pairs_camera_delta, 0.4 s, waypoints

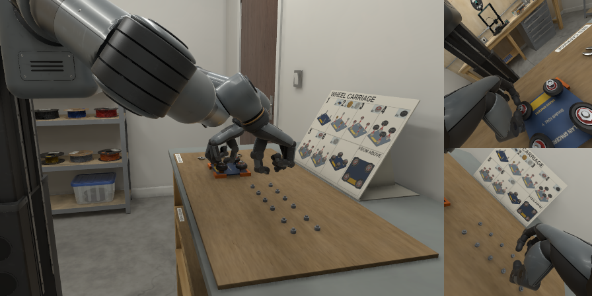R 123 61 797, 0 97 23, 93 -9 37, 8, tips 17 29 108, 25 64 109, 6 43 75, -13 40 66. L -2 54 1046, 0 97 22, 98 -5 19, 3, tips 18 -32 107, 25 -58 109, 6 -45 63, -14 -43 56. Base. Camera 1243, 0 -97 -23

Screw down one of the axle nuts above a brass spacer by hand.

R: position x=+0 y=+0 z=+2 rotation rx=-0.1 ry=+0.0 rz=+0.0 grip=+1 thumb thumb_x=-1 thumb_y=-1 thumb_z=+0 index index_x=-1 index_y=+0 index_z=+0 middle middle_x=+0 middle_y=+0 middle_z=+0 ring ring_x=+0 ring_y=+0 ring_z=+0 | L: position x=+4 y=-1 z=+2 rotation rx=-0.3 ry=-50.8 rz=-12.2 grip=+3 thumb thumb_x=+0 thumb_y=+2 thumb_z=+0 index index_x=+0 index_y=-4 index_z=+0 middle middle_x=+0 middle_y=+1 middle_z=+3 ring ring_x=+0 ring_y=+1 ring_z=+3
